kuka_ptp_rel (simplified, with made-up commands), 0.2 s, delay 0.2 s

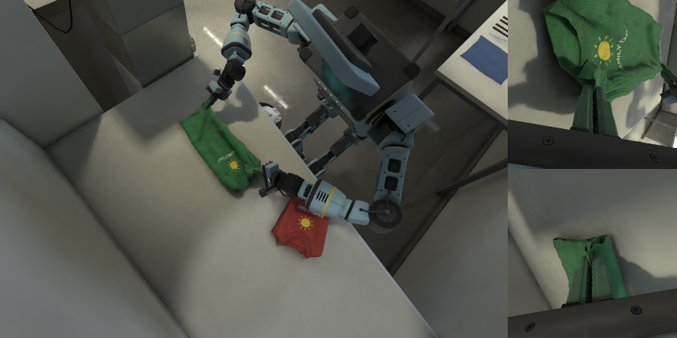R joints 101 74 -86 127 32 -57 -21, 541 -336 45, 71 1 -70, -70 -2 -71, 3. L joints 119 45 -102 108 101 -29 -133, 532 59 62, 19 -73 -65, -17 -68 71, 2. Torso joints 313. Base. Camera 855 373 1117, -28 -29 -92, -83 55 8

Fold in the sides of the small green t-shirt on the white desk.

R: PTP_REL {A1 -0.05, A2 0.01, A3 -0.04, A4 0.06, A5 -0.11, A6 -0.02, A7 0.09}
R: GRIP(0.0)
L: PTP_REL {A1 0.12, A2 -0.03, A3 -0.10, A4 0.07, A5 -0.18, A6 -0.11, A7 0.37}
L: GRIP(1.0)
